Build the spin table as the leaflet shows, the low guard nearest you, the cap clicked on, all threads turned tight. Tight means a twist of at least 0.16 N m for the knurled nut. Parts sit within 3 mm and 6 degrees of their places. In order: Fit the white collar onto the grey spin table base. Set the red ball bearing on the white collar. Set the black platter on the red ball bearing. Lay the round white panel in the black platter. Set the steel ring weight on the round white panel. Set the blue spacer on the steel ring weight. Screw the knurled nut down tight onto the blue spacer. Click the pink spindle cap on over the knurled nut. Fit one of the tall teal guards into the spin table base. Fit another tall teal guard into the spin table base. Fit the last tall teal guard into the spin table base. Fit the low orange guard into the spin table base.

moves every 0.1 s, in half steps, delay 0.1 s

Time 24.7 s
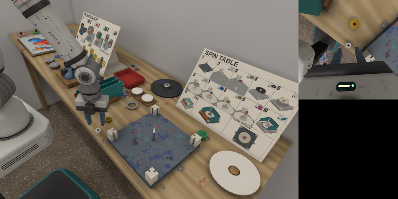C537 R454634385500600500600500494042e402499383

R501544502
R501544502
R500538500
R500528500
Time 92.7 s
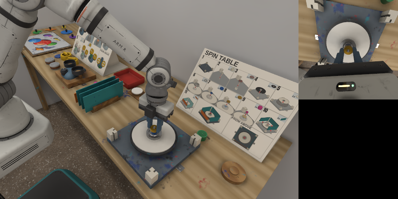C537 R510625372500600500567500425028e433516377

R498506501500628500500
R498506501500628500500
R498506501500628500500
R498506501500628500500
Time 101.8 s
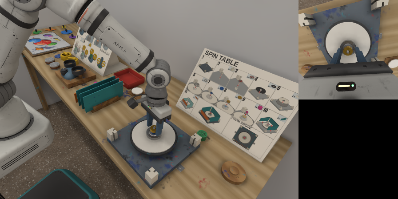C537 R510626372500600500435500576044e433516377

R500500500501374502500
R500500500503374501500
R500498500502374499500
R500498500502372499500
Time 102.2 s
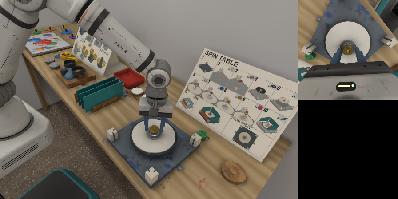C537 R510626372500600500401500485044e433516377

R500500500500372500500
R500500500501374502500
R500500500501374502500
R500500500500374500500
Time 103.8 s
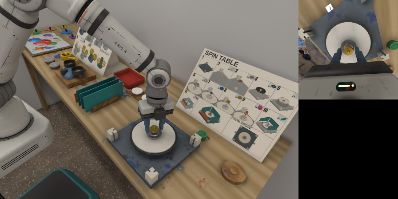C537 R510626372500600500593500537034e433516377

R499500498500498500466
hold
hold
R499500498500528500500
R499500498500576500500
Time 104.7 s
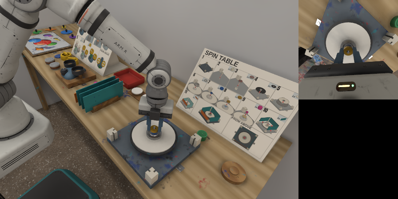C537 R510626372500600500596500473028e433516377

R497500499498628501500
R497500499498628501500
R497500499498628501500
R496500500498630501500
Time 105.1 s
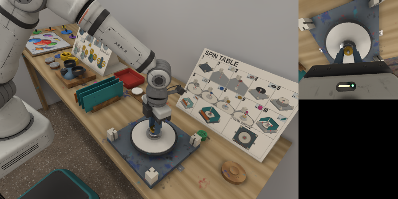C537 R510627372500600500539500408028e434516377

R496500500498630501500
R496500502498628501500
R496500502498628501500
R496500502498628501500
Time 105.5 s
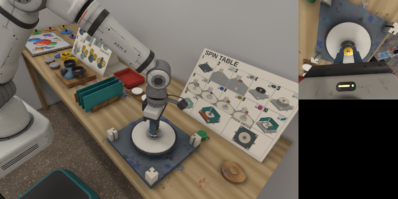C537 R510627372501600500443500418028e433516377

R496500502499628503500
R496500502499628503500
R497500503501630502500
R497500503500630500500
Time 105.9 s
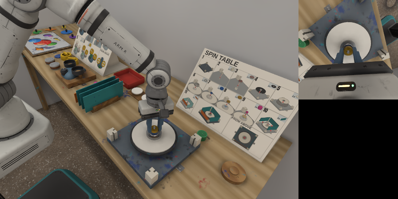C537 R510627372500600500400500494028e433516377

R499500503500628500500
R499500503500628500500
R499500503500628500500
R499500503500628500500
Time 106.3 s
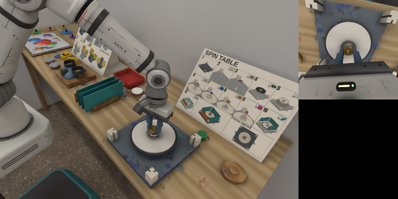C537 R510627372500600500425500566028e433516377

R499500503500602500500
R501500502500554500500
hold
hold
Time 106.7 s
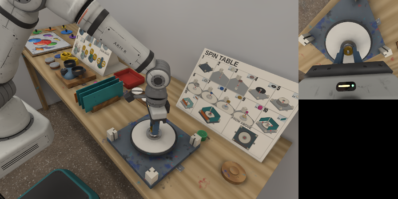C537 R510627372500600500484500599028e433516377

hold
R500500500500502500516
hold
hold
hold
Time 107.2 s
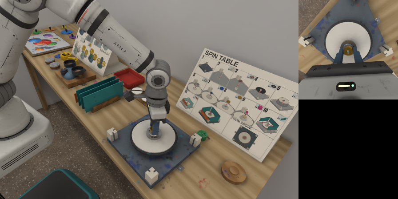C537 R510627372500600500485500599035e433516377

hold
hold
R500500500500472500500
R500500500500424500500
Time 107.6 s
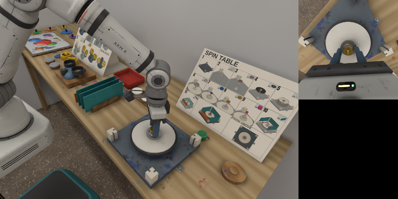C537 R510627372500600500478500598044e433516377

R500500500500388500500
R500498500501376502500
R498498501501374502500
R500500500500374500500
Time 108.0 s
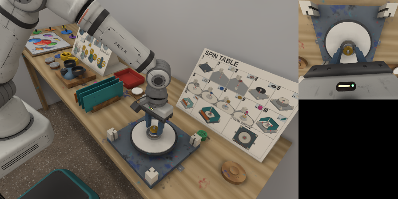C537 R510627372499600500413500550044e434516377

R500500500502374499500
R500500500503374501500
R500500500501374502500
R500500500500374500500
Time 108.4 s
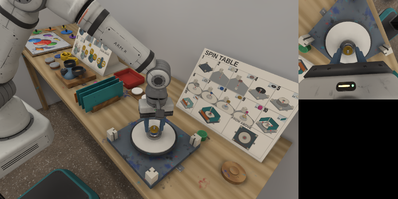C537 R510627372500600500407500463044e434516377

R500500500500374500500
R500498500502374499500
R500500500503372501500
R500500500501372502500
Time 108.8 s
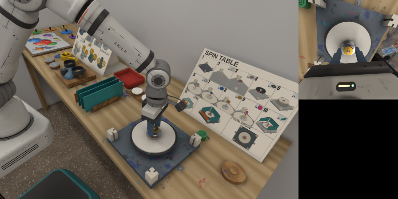C537 R510627372500600500460500408044e433516377

R500500500500374500500
R500500500500374500500
R500498500500374500500
R500500500500374500500
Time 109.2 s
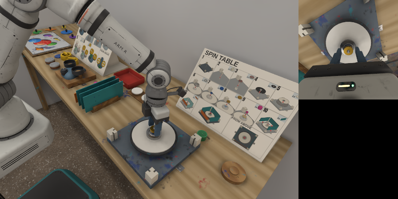C537 R510627372500600500547500412044e433516377

R500500500502374499500
R498500501503374501500
R500498500501374502500
R500500500500374500500
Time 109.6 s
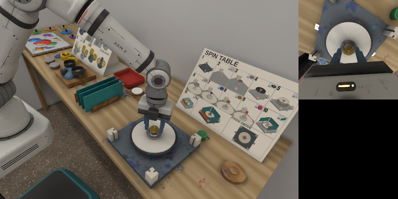C537 R510627372499600500600501493044e434516377

R500500500500400500460
R499500498500448500460
R500500500500484500460
R500500500500498500460
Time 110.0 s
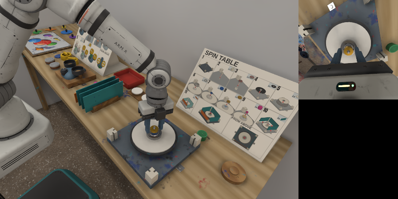C537 R510627372499600500593501538033e434516377

R500498500500500500467
hold
R498500501500528500500
R498500501500576500500
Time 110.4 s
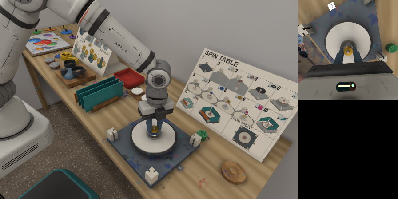C537 R510627372500600500595500532029e434516377

R498500501500612500500
R497500499500626500500
R497500499498626501500
R497500499498626501500
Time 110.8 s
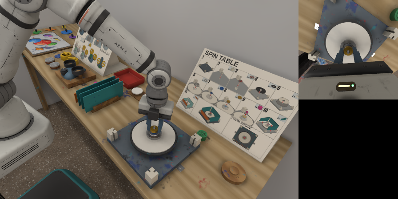C537 R510627372500600500588500452029e434516377

R497500499497628499500
R497500499497628499500
R497500499498628501500
R498500501500628500500
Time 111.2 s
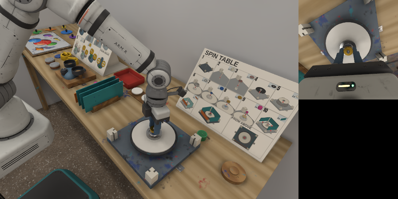C537 R510627372500600500517500401029e434516377

R498500501498628501500
R498500501498626501500
R496500502498626501500
R496500502498628501500
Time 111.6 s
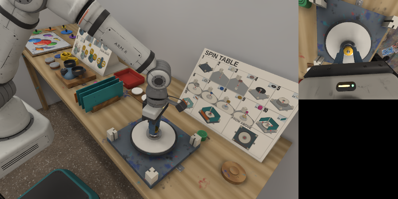C537 R510627372500600500442500418029e434516377

R496500502498628501500
R498500501498628501500
R498500501498626501500
R498500501500626500500
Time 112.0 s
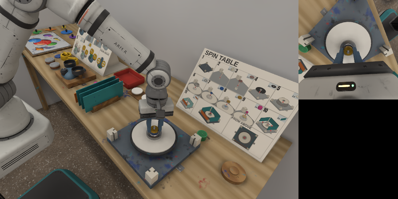C537 R510627372500600500400500495029e434516377

R498500501500626500500
R498500501500628500500
R498500501500628500500
R498500501500626500500
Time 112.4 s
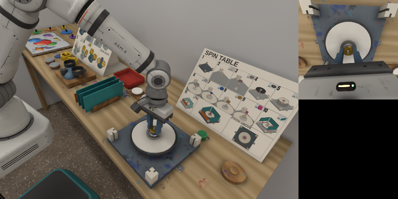C537 R510627372500600500443500582029e434516377

R498500501498600501500
R498500501498552501500
hold
hold
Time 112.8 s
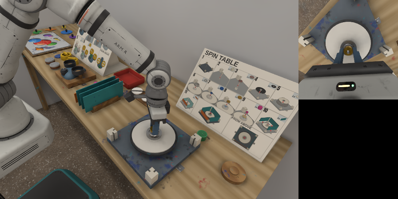C537 R510627372500600500484500599029e434516377

R498500501500500500515
hold
hold
hold
hold
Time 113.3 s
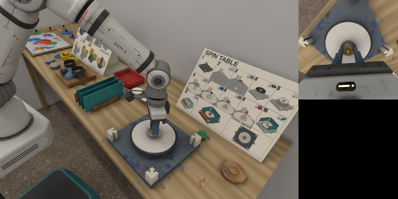C537 R510627372500600500485500599043e434516377

hold
R500498500500492500500
R500498500500450500500
R502500499500404500500
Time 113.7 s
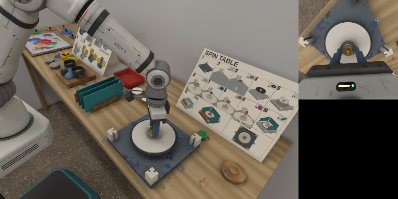C537 R510627372500600500483500599044e433516377

R500500500500378500500
R500500500501374502500
R500500500503374501500
R500500500503374501500
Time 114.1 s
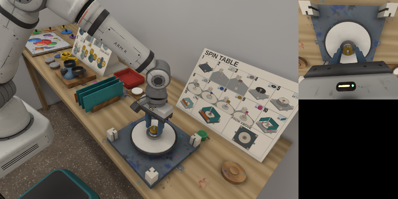C537 R510627372499600500413500550044e434516377

R500500500502374499500
R500498500500374500500
R500500500500374500500
R500500500500372500500
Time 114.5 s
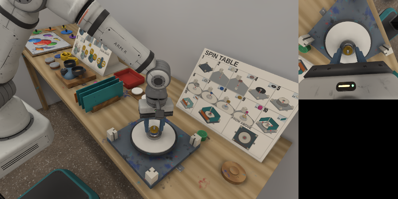C537 R510627372500600500407500464044e434516377

R500500500503372501500
R500498500501374502500
R500500500500374500500
R500500500502374499500
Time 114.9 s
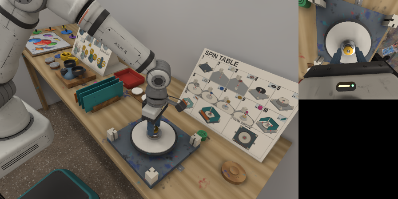C537 R510627372499600500471500404044e434516377

R500500500502374499500
R500500500500374500500
R500500500500374500500
R500500500500374500500
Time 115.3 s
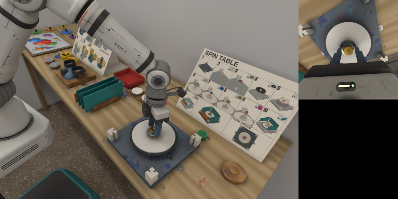C537 R510627372500600500547500412044e433516377

R499500498501374502500
R500500500500374500500
R500498500500374500500
R500498500500380500460
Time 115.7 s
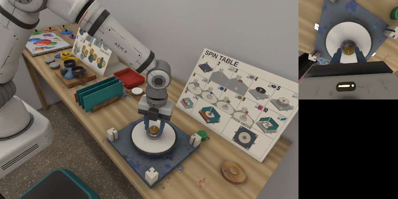C537 R510627372500600500598500482044e434516377

R500500500500422500460
R500500500500470500460
R498500501500496500461
hold
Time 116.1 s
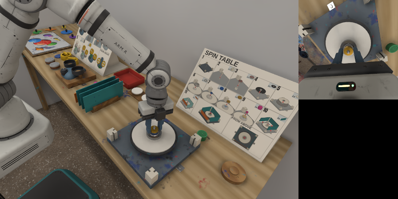C537 R510627372500600499593500538029e434516377

hold
R498500501500508500500
R498500501500550500500
R498500501500596500500
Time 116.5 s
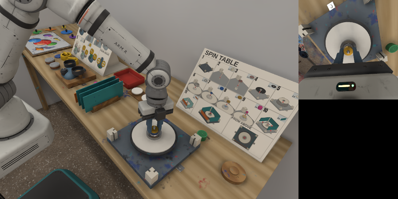C537 R510627372500600499593500536028e434516378

R498500501500622500500
R497500499500628500500
R497500499500628500500
R497500499500628500500
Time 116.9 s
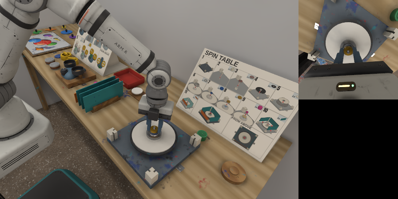C537 R510627372500600500588500452028e434516377

R497500499498628501500
R497500499498630501500
R498500501498630501500
R498500501500628500500
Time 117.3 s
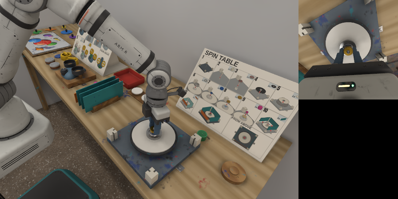C537 R510627372500600500528500404028e434516377

R498500501498628501500
R498500501498628501500
R498500501500628500500
R498500501500628500500
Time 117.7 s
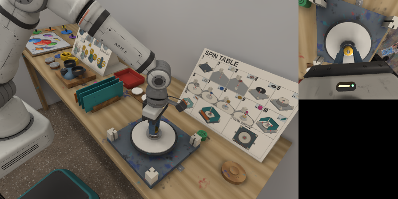C537 R510627372500600500434500425028e434516377

R498500501498628501500
R498500501498628501500
R498500501500628500500
R498500501500628500500
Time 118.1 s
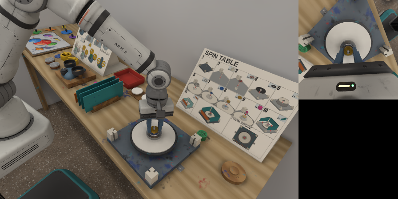C537 R510627372500600500400500505028e434516377

R498500501500628500500
R498500501498626501500
R498500501498626501500
R498500501498620501500
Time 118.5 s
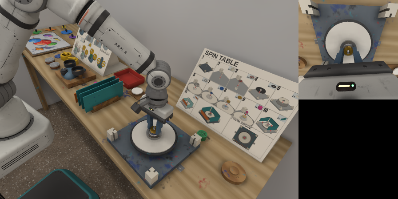C537 R510627372500600500442500581029e434517377

R498500501500580500500
R500500500500534500500
hold
hold
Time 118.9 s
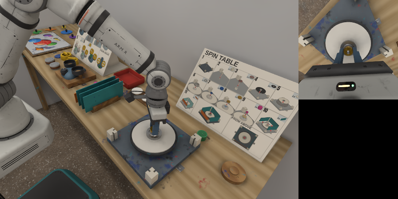C537 R510627372499600500483500599028e434517377

R501500502500502500516
hold
R501498502
R500498500
hold
